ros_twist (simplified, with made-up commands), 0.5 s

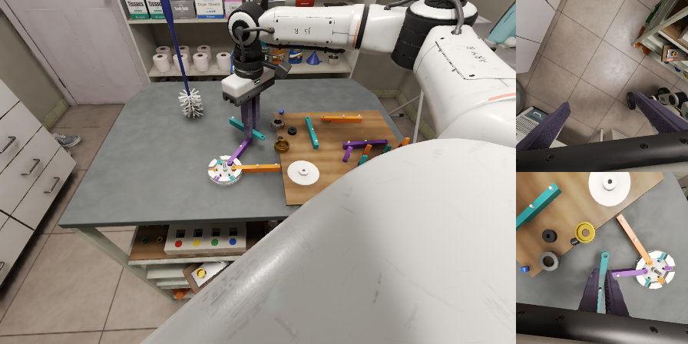R 504 -368 61, 0 -1 -100, -10 99 -1, 11. L 389 484 222, 0 0 -100, 0 -100 0, 128. Base. Head -42 50. Camera 127 -51 474, 47 -43 -77, -67 -74 0

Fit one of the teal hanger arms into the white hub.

right_twist: {linear: {x: 0.065, y: 0.191, z: -0.026}, angular: {x: 0.00, y: 0.00, z: -0.46}}
right_gripper: {position: 0.000}
left_twist: {linear: {x: 0.000, y: 0.000, z: 0.000}, angular: {x: 0.00, y: 0.00, z: 0.00}}
left_gripper: {position: 0.128}
cmd_vel: {linear: {x: 0.000, y: 0.000}, angular: {z: 0.000}}
head: {pan: 0.00, tilt: 0.00}
